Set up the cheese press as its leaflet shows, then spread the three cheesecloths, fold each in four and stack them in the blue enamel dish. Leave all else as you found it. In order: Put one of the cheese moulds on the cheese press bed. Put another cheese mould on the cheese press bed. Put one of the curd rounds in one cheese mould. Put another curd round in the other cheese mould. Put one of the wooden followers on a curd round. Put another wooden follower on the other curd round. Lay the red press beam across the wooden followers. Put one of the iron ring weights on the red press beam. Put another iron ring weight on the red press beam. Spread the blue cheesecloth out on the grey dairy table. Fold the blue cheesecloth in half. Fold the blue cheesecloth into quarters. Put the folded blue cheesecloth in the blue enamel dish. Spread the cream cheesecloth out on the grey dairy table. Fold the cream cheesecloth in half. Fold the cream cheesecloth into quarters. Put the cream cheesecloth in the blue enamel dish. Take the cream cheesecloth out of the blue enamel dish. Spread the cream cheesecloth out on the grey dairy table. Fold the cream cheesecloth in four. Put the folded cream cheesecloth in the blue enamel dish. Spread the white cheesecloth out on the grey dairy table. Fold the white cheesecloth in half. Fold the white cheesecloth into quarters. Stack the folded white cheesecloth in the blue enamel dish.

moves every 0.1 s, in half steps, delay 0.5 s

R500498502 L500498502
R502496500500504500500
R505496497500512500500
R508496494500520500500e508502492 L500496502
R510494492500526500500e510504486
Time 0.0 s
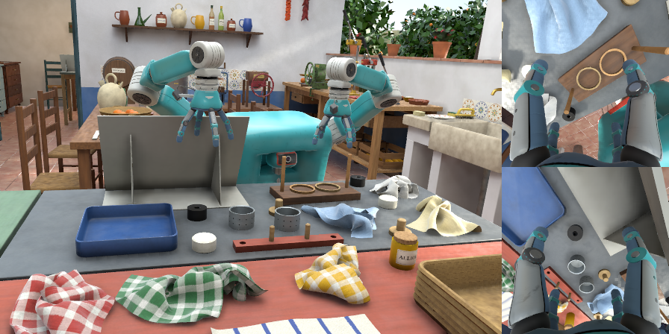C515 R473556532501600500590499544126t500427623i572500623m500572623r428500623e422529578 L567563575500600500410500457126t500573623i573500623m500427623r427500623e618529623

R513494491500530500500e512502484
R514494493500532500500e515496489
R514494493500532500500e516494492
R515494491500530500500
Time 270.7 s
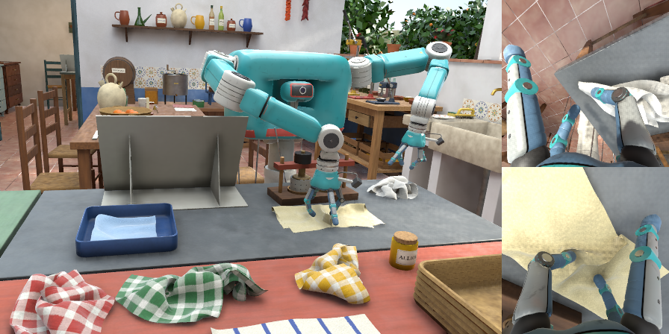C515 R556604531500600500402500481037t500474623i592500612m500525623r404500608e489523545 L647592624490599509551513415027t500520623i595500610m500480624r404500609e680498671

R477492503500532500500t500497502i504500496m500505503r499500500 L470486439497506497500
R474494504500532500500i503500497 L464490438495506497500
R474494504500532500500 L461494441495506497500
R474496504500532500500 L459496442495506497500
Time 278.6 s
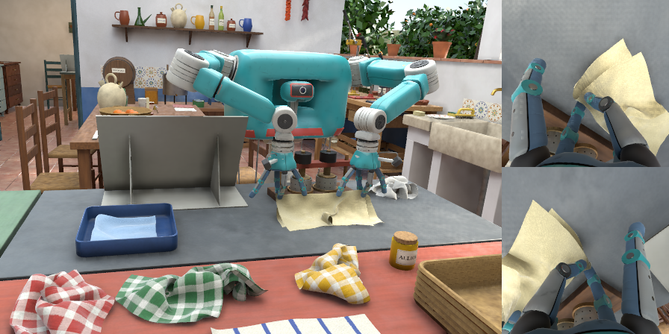C515 R525596536500600500477500597000t500493625i580500620m500506626r425500622e458514543 L585596549500600500529500404000t500507625i575500622m500495627r425500622e636514593

R501458478 L505458481496502499500
R503448472 L506448475496502499500
R504444468498500501500 L507442471496504499500
R504444466 L507444471496504499500
R503446464 L508446469494504501500
R503448464498500500500 L508448467
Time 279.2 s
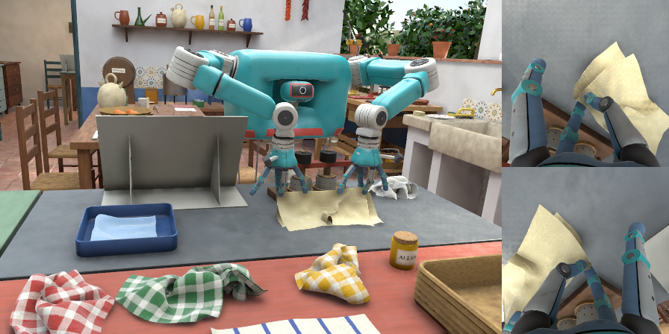C515 R525591533501600500477500597000t500493625i580500620m500506626r425500622e458511543 L586591546500600499528499404000t500507625i575500622m500495627r425500622e636512593

R506452460 L509450463494502499500
R507456454496500499500 L508454459492502498500
R510462451496500499500 L511462455490502500500
R510468449494500499500 L512468451490500500500
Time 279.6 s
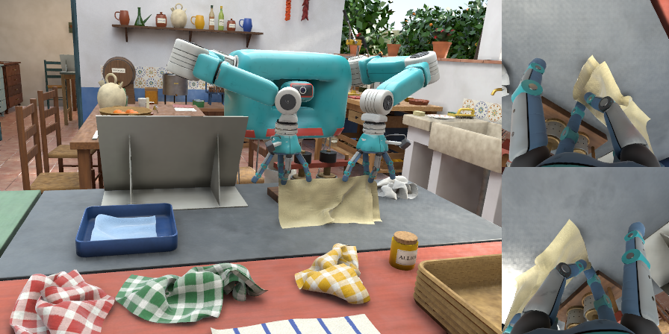C515 R526580526500600499477501597000t500493625i580500620m500506626r425500622e459506544 L588580539500600495525495403000t500507625i575500622m500495627r425500622e635506593

R511472445494500499500 L513472448490500500500
R510476443494500499500 L511476447490500498500
R510480449494500499500 L510480451490500498500
R509482455 L511482457492500500500
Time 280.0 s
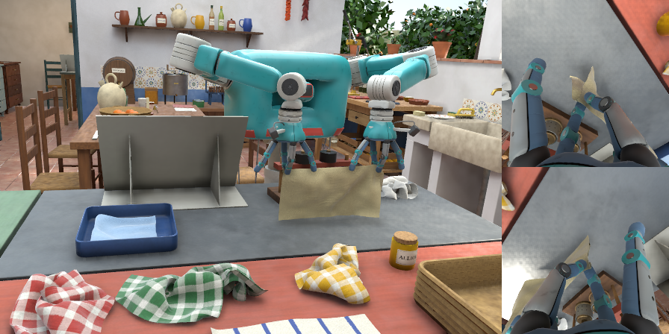C515 R528571516501600497477503597000t500493625i580500620m500506626r425500622e461503544 L590570530500599490523490403000t500507625i575500622m500495627r425500622e632503592

R507486465496500501500 L510484467492500500500
R504490474 L506490477
R501494488498500500500 L503492488
L500496498498500500500
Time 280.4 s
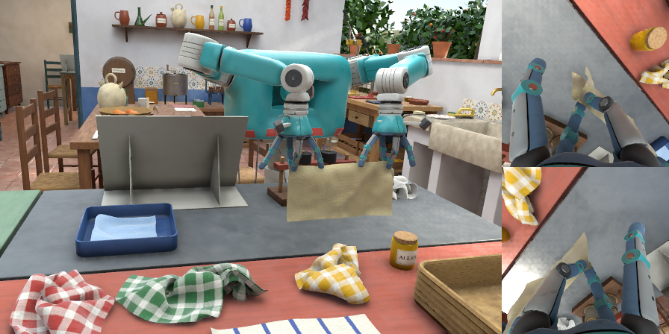C515 R530566504502600494477507597000t500493625i580500620m500506626r425500622e467503543 L592566518501599483523483404000t500507625i575500622m500495627r425500622e627504590

L500496502
hold
hold
hold
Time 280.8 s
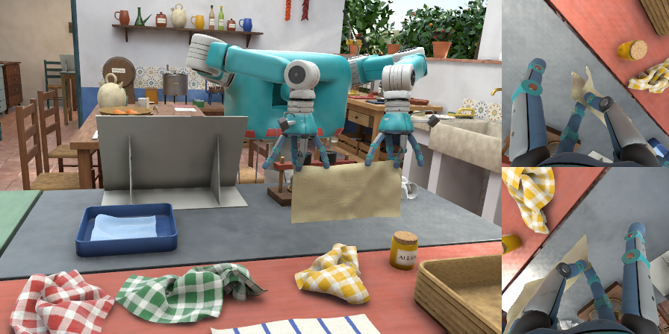C515 R531564498502600492477508597000t500493625i580500620m500506626r425500622e471503543 L594564512501598480523480405000t500507625i575500622m500495627r425500622e623505589

R500496502
hold
hold
hold
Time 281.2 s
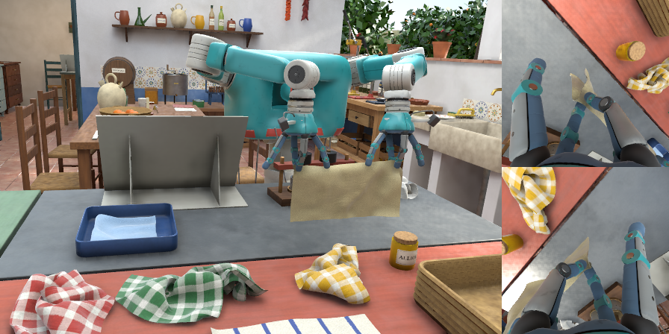C515 R531564498502600492477508597000t500493625i580500620m500506626r425500622e471503543 L594564512501598479523479405000t500507625i575500622m500495627r425500622e623504589

hold
hold
hold
hold
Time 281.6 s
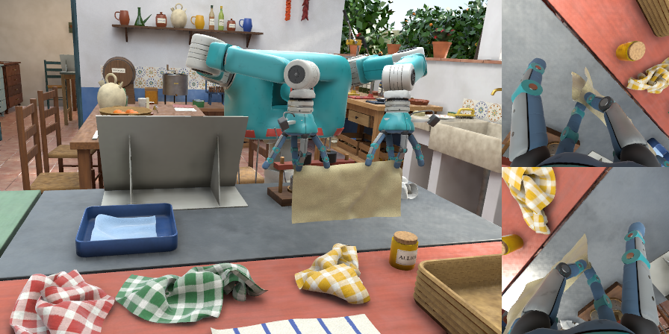C515 R531564498502600492477508597000t500493625i580500620m500506626r425500622e471503543 L593564512501598479523479405000t500507625i575500622m500495627r425500622e623504589

hold
hold
hold
hold
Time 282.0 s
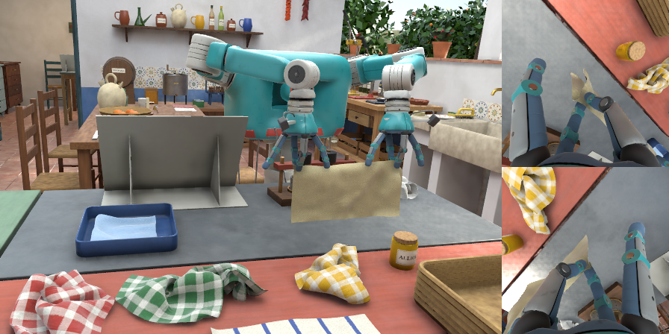C515 R531564498502600492477508597000t500493625i580500620m500506626r425500622e471503543 L593564512501598479523479405000t500507625i575500622m500495627r425500622e623504589

hold
hold
hold
hold
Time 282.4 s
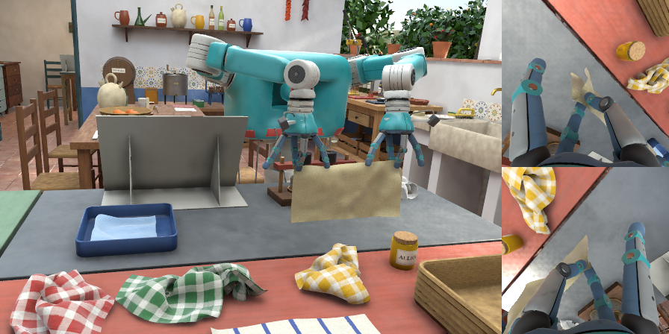C515 R531564498502600492477508597000t500493625i580500620m500506626r425500622e471503543 L593564512501598479523479405000t500507625i575500622m500495627r425500622e623504589

hold
R499508506 L499506506502500499500
R497518512502500500500 L497518512507500498500
R494530517504500501500e496506499 L496530517509500498500
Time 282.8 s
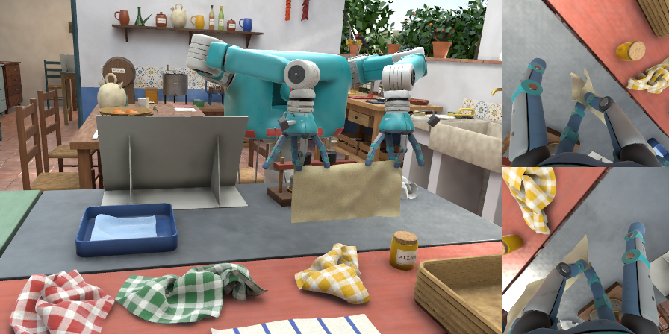C515 R531564498502600492477508597000t500493625i580500620m500506626r425500622e471503543 L593564512501598479523479405000t500507625i575500622m500495627r425500622e623504589

R493536521506500501500e496508499 L495536521509500498500
R493534527e488514499 L493536527509500498500
R492534531504500501500 L492534531508500500500
R492532533504500501500 L492532533508498502500
R491532535504500501500 L492530533506498501500
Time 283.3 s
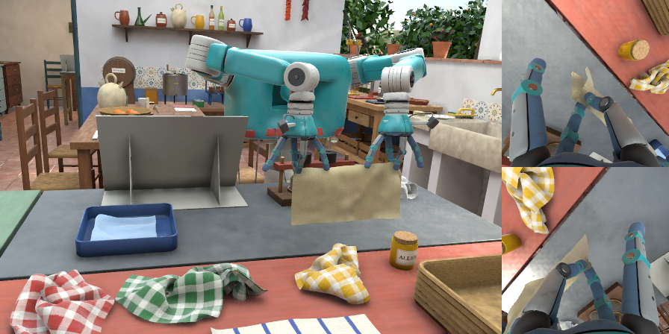C515 R531567499502600493477507597000t500493625i581500620m500506626r425500622e470504543 L593567514502598482523482404000t500507625i575500622m500495627r425500622e622506588

R491530535504500501500 L492530533506500501500
R491530535504500501500 L491532535506500501500
R489530534 L491532535506500501500
R491530535502500500500 L492530533506500501500
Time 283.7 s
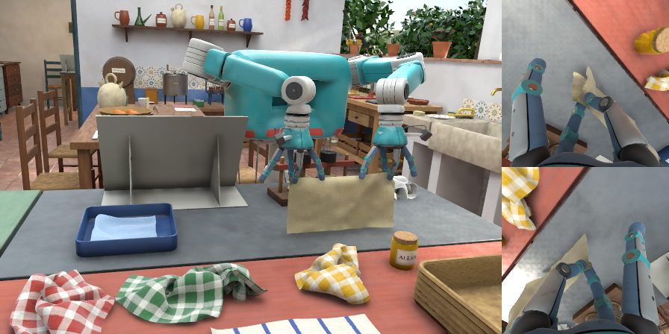C515 R530575504501600496477504597000t500493625i581500620m500506626r425500622e467508543 L592575519502599488523488403000t500507625i575500622m500495627r425500622e624510589

R491530535502500500500 L492530533
R491532535 L492532533504502501500
R491532535 L492532533
R491532535 L492532533504500501500
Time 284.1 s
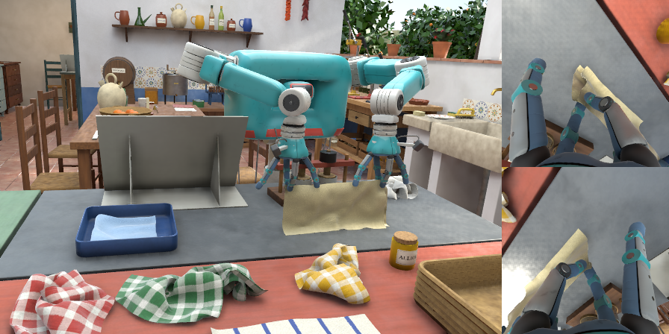C515 R528583512500600499477501597000t500493625i581500620m500506626r425500622e464510543 L590583527501600493524493403000t500507625i575500622m500495627r425500622e628512590

R491530535 L491532535
R492530533 L492532533504500501500
R491530535 L491530535504500501500
R491530537 L491530537
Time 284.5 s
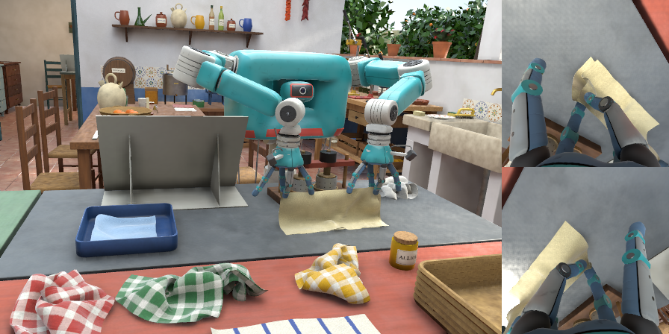C515 R526590519500600500477500597000t500493625i581500620m500506626r425500622e462513543 L588590533501600496523496403000t500507625i575500622m500495627r425500622e630515590

R490526539 L491526537502500500500
R490524539 L491524537
R491522537 L491522537
R491516535 L491518535
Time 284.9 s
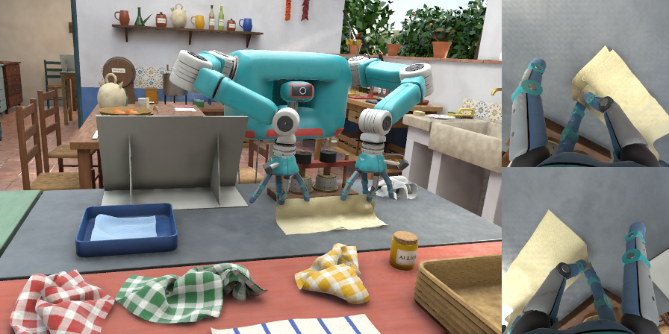C515 R525598526500600500477500597000t500493625i581500620m500506626r425500622e460516543 L587598540500600499523499403000t500507625i575500622m500495627r425500622e632518591

R493510529 L493512527
R495508521 L495506519
L497502512
hold
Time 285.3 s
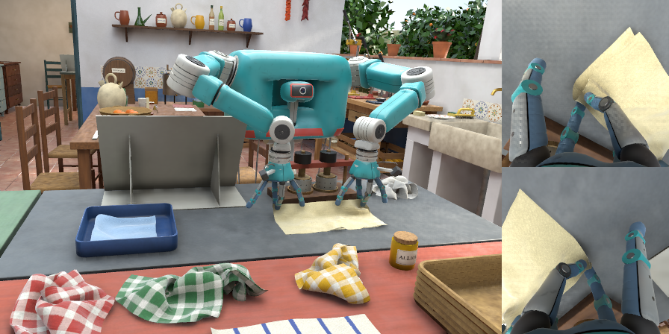C515 R523604534500600500477500597000t500493625i581500620m500506626r425500622e458519543 L585604548500600500523500403000t500507625i575500622m500495627r425500622e634520592

hold
hold
Rt500529476i505500497m500460460r498500499 Lt500470475i502500499m500543460r498500499
Rt500512489i506500496m500479481r490500495 Lt500485487i510500495m500524480r491500495
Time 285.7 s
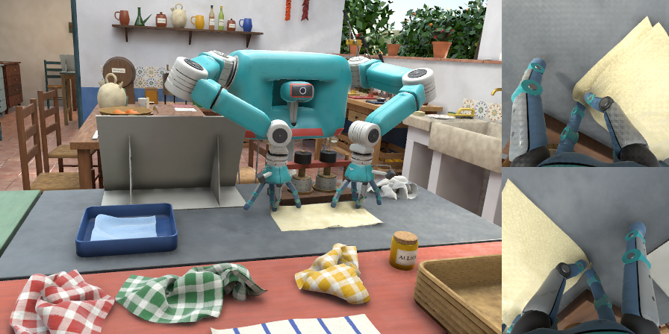C515 R521607539500600500477500597000t500493625i581500620m500506626r425500622e457520544 L584607553500600500524500403000t500507625i575500622m500495627r425500622e635521593

Rt500490497i511500492m500508495r482500489 Lt500506496i514500492m500497494r486500492
Rt500482499i508500494m500519497 Lt500512498i516500490m500482498r484500490
Rt500479501i507500495m500522499r489500492 Lt500514500i513500491m500482497r486500490
Rt500487501i505500496m500517501r493500494 Li509500493
Rt500496500m500507501 Lt500504500m500494500
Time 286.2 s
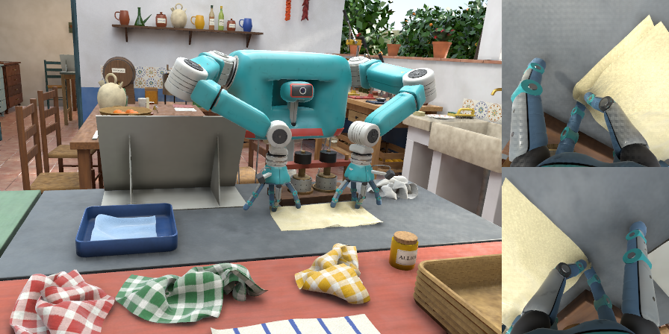C515 R522607539500600500477500597000t500493624i583500619m500506626r422500621e457520544 L584607553500600500524500403000t500508625i578500621m500495627r423500621e635521593

Rt500501500i503500497 Lm500499501
Ri503500497 Lt500499500i502500498
Ri504500497
Ri504500497
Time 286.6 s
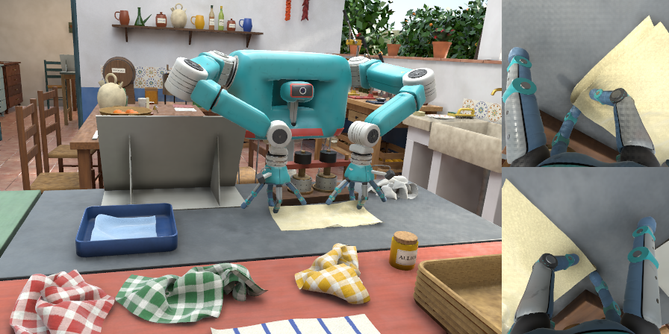C515 R522607539500600500477500597036t500474623i590500614m500523622r406500611e457520544 L584607553500600500524500403026t500520623i595500610m500481622r406500610e635521593

Ri503500497
Ri503500497
R500486502500498498500i504500497e500486500 L500492502e495490497
R500466500 L500482502e502484500
R505448497500494500500 L500468500e504478501
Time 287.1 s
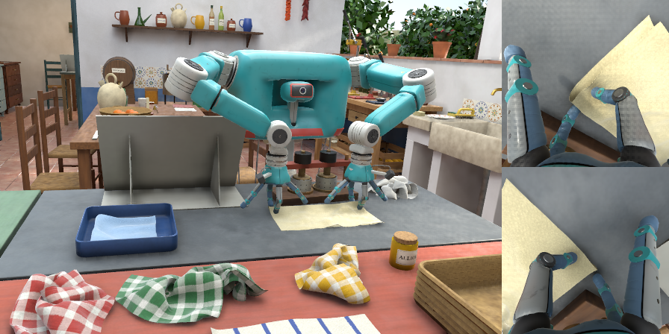C515 R522607539500600500477500597036t500475623i592500613m500525623r404500608e457520544 L584607553500600500523500403027t500520623i595500610m500480623r404500609e635521593

R516444496500488502500 L501458502e508478502
R522452493500480500500 L507454504e513470505
R520472495500474500500 L517456508e520474509
R520484495500470500500 L524460512500498500500e529474515
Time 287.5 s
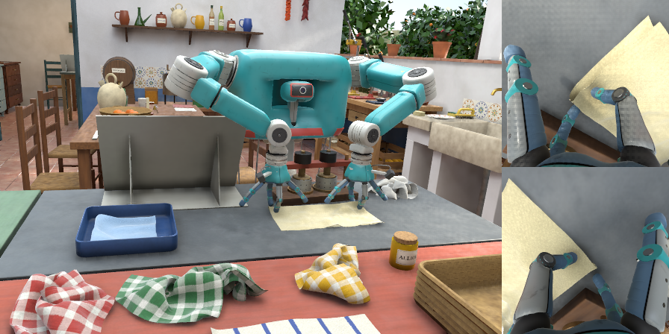C515 R522604539501600500476500597036t500475623i595500609m500525623r404500608e457517544 L584605553500600500523500403027t500520623i595500610m500480623r404500609e635519593

R522492495500468500500 L531470516500496500500
R524492494500466500500 L536478519500496500500
R526492494500466500500 L538484522500496500500
R527490492500468500500 L540484520500496500500
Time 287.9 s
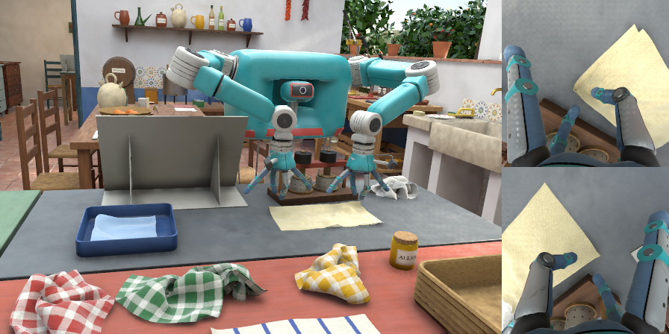C515 R525595537500600500463500593036t500475623i596500609m500525623r404500608e459512543 L585597554500600500523500403027t500520623i595500610m500480623r404500609e638513594

R526492494500470500500 L540484520500496500500
R526494494500468498500 L540484522500496500500
R526494494500468498500 L540484522500496500500
R526496496498468500500 L538486522500496500500
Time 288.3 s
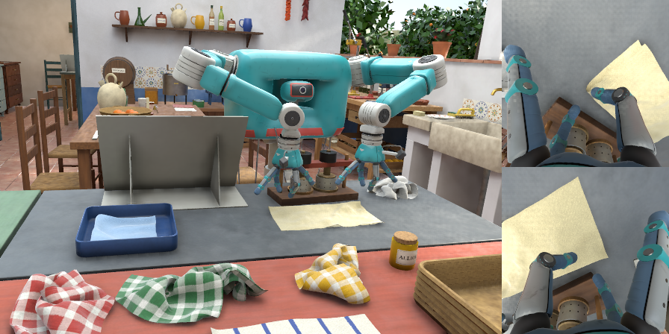C515 R530593536500600500441499581036t500475623i596500609m500525623r404500608e464512543 L593592558500600500526500403027t500520623i595500610m500480623r404500609e645509598

R527496498498468500500 L537486524500496500500
R526498496500468500500 L539486524500496500500
R525500498500468500500 L539486526500496500500
R525502500500468500500 L536488528502496500500
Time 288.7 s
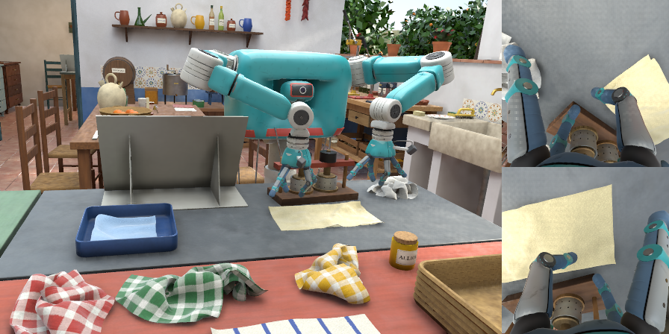C515 R536593534500600501424499565036t500475623i596500609m500525623r404500608e469513542 L602589562500600500529500404027t500520623i595500610m500480623r404500609e653506604

R525502500500468500500 L536488528502494500500
R525502500500468500500 L536490528502494500500
R523504499500468498500 L536490529502496500500e524486535
R522506501500468498500 L536490529502496500500e522488534
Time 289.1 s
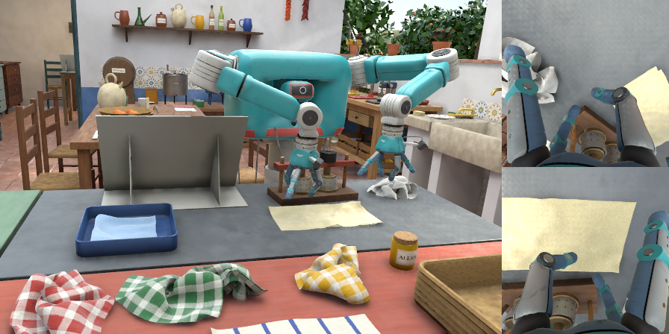C515 R542593533500600500410500545036t500475623i596500609m500525623r404500608e475514542 L610587567499600499532500405027t500520623i595500610m500480623r404500609e660504611

R522506501498468500500 L536490529502494500500e522488536
R524506502498468500500 L536492531
R524506502500470500500 L534490531502496500500
R522504501500470500500 L532490530502496500500
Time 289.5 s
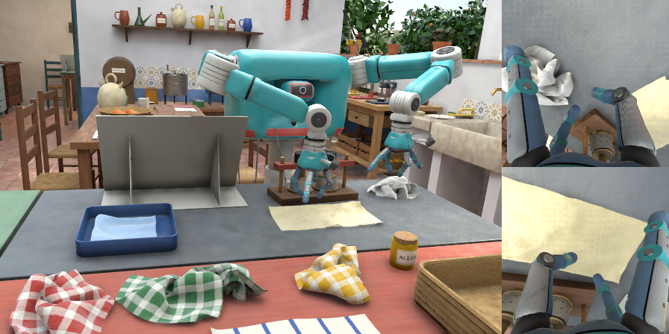C515 R548594533500600501402500522036t500475623i596500609m500525623r404500608e480516543 L618585572499600501535501406027t500520623i595500610m500480623r404500609e666502618

R520504503500472500500 L530492528502494500500
R516504502500476500500 L525494525
R512502501500482500500 L520494519
R508500502499490498500 L512496511500498500500
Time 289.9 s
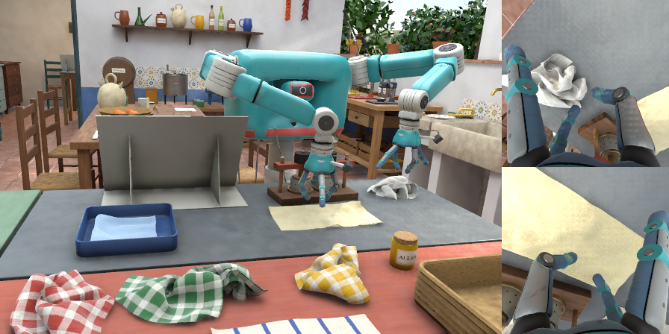C515 R553596533500600500400500498036t500475623i596500609m500525623r404500608e485519543 L626583578498600502538502408027t500520623i595500610m500480623r404500609e670500626

hold
R500498502500500500500
L500496502
hold
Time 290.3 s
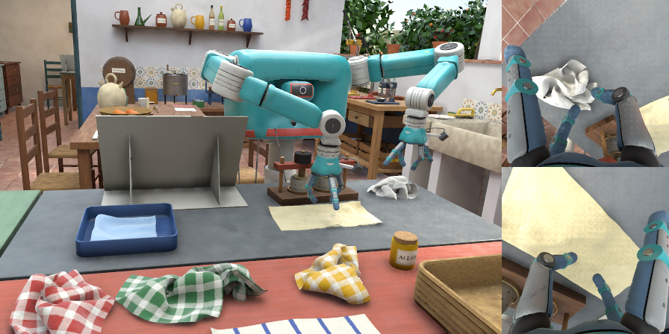C515 R556597533499600501402500480036t500475623i596500609m500525623r404500608e489520544 L631582583498600503541503409027t500520623i595500610m500480623r404500609e674499633

R500502502
R500510502
R500522502
R498530501
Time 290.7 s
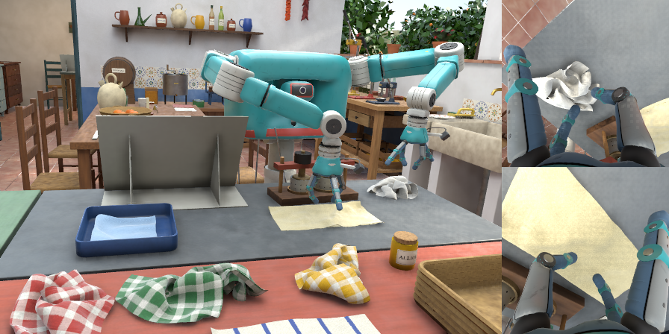C515 R557597533500600500402500479036t500475623i596500609m500525623r404500608e489520544 L632582584498600503542503409027t500520623i595500610m500480623r404500609e674499634

R498534501
R500530500
R500524502
R500518502
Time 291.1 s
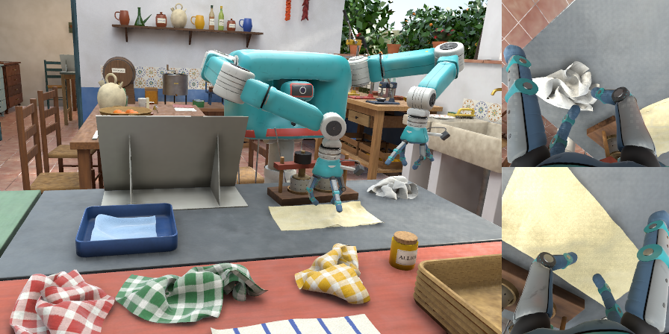C515 R557600533500600500402500479036t500475623i596500609m500525623r404500608e490522545 L632582584498600503542503409027t500520623i595500610m500480623r404500609e674499634

R500510502
R500504502
Rt500502499m500497499r500500501
Rt500505498i497500503m500492497r502500502
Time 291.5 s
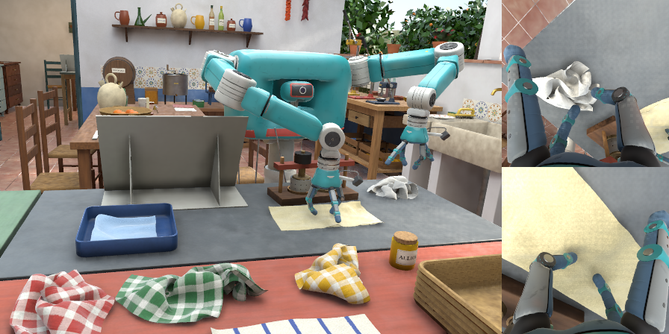C515 R557607533500600500402500479036t500475623i596500609m500525623r404500608e491526545 L632582584498600503542503409027t500520623i595500610m500480623r404500609e674499634

Rt500508498i495500504m500488496r505500504
Rt500507498i495500504m500489496r505500504
Rt500510496i495500504m500486494r505500504
Rt500517491i495500504m500477486r505500504
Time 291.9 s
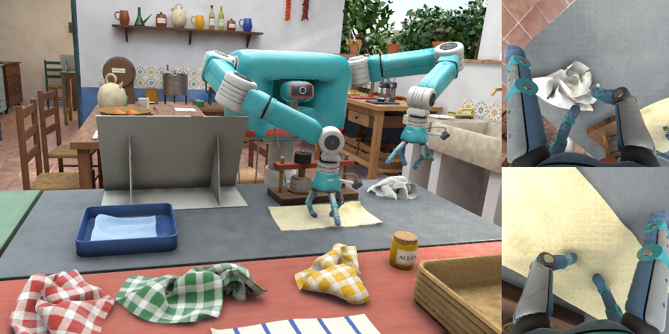C515 R557608533500600500402500479035t500476622i596500609m500524622r404500608e491527546 L632582584498600503542503409027t500520623i595500610m500480623r404500609e674499634

Rt500521486i495500504m500472479r505500504
Rt500517490i494500504m500478484r506500504
Ri495500503r506500504
Rt500516490m500479484r506500504
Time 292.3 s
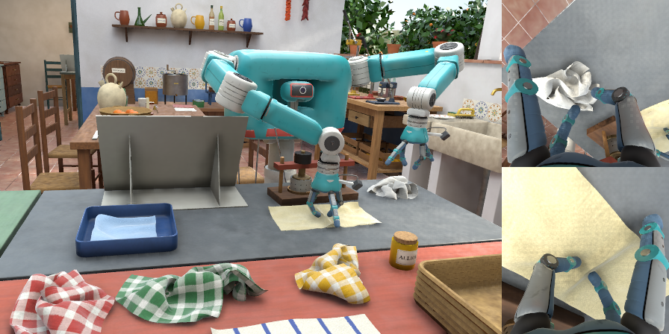C515 R557609533500600500402500479014t500485619i591500613m500512618r408500612e491527546 L632582584498600503542503409027t500520623i595500610m500480623r404500609e674499634

Rt500518488i496500502m500477482r506500503
Rt500520487i495500503m500476481r506500503
Rt500521486m500475480
Rt500522484i496500502m500474478r505500502
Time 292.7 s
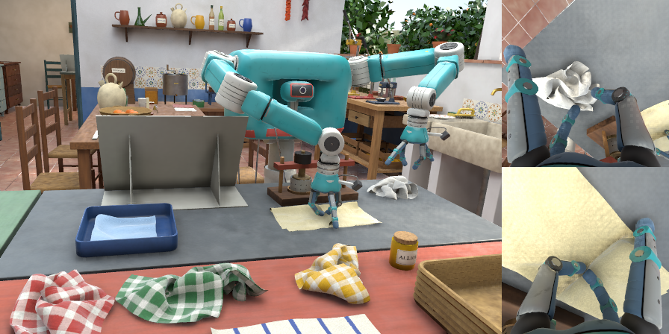C515 R557609533500600500402500479000t500492617i585500617m500504615r415500617e491528546 L632582584498600503542503409027t500520623i595500610m500480623r404500609e674499634

Rt500523484i498500501m500473477
Rt500523482m500472475
Rt500523482i498500500
Rm500471473
